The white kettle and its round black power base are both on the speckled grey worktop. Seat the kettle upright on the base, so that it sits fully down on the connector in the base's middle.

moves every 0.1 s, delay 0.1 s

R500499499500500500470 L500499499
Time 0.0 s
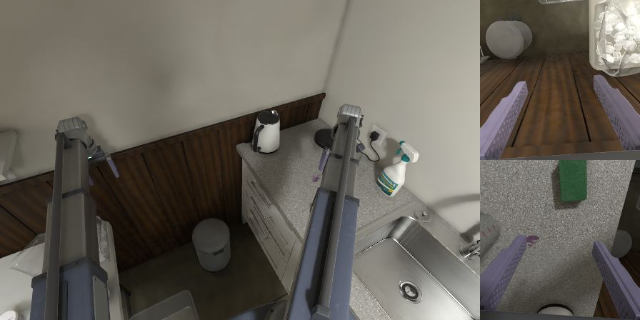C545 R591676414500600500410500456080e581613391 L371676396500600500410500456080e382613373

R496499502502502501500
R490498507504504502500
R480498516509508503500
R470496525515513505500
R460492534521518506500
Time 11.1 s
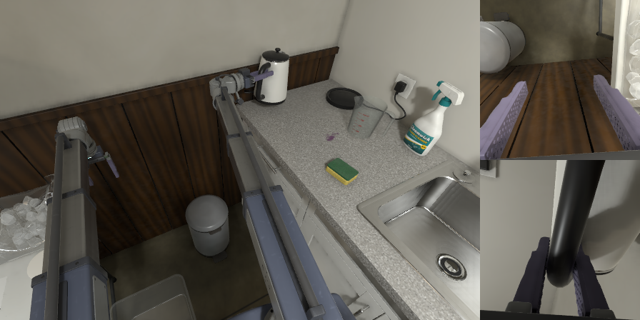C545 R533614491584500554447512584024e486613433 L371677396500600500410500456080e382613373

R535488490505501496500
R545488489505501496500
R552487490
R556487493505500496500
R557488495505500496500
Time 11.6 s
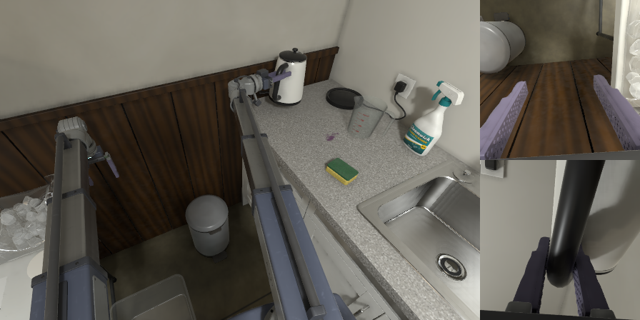C545 R553613487584498553447512584024e502613429 L371676396500600500410500456080e382613373

R557489499
R557490501
R557490504
R557490506
R556491509
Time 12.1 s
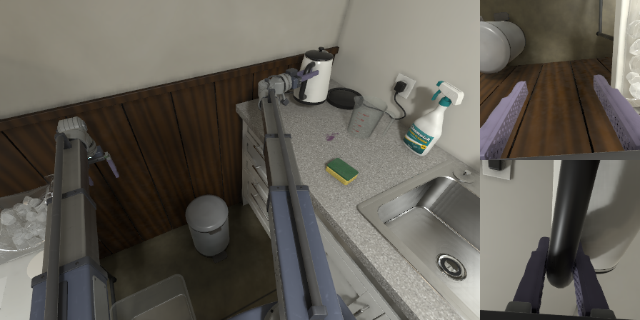C545 R581612489584497554447512584025e526613429 L371676396500600500410500456080e382613373

R555491510
R555490512
R555490513505500497500
R553490514
R550490514
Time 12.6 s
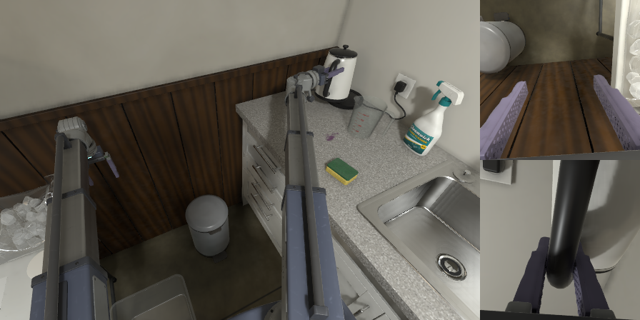C545 R609612496584496554447511584024e550613436 L371676396500600500410500456080e382613373

R544491512
R537491510
R526491507
R516491504
R507491501
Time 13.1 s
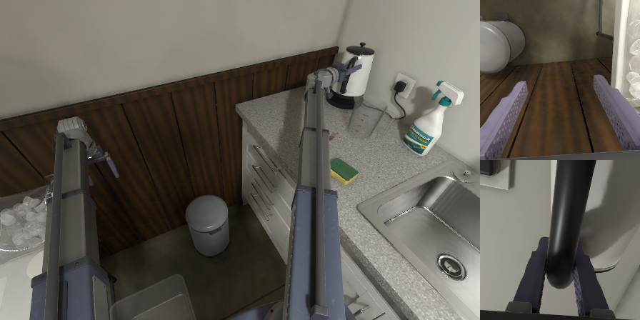C545 R627612502584496554447511584024e568613443 L371676396500600500410500456080e381613373

hold
hold
hold
R498490499
R498490500
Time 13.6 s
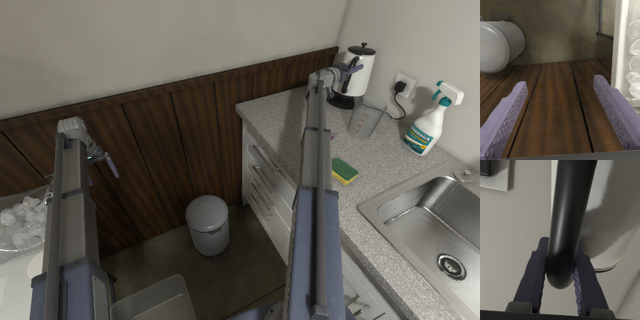C545 R629612502584497554447511584024e570613444 L371676396500600500410500456080e382613373

R497490501
R498490501
hold
hold
hold
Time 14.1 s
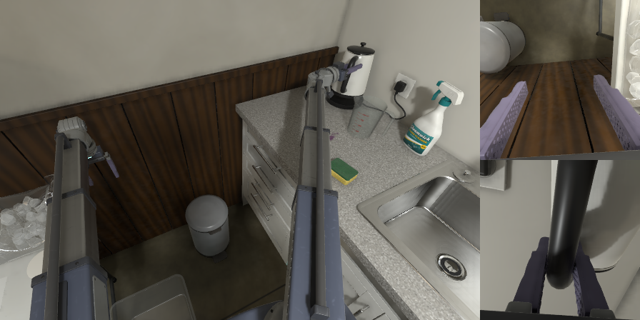C545 R628612503584497554447511584024e570613445 L371676396500600500410500456080e382613373

R499487497506500496500
R500484496508500496500
R500483495509500496500
R500485494509500497500
R500487495
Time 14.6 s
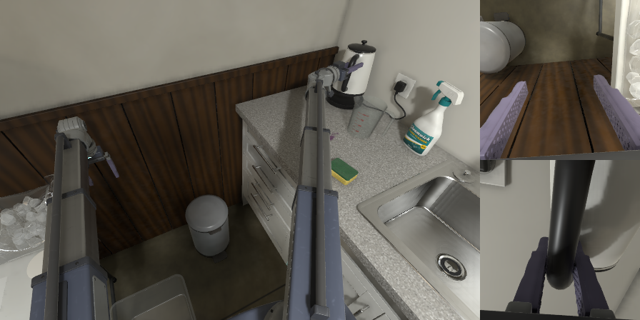C545 R628610503584493553447508584024e570613444 L371676396500600500410500456080e382613373

hold
hold
R500490498
R499489499
R499490500
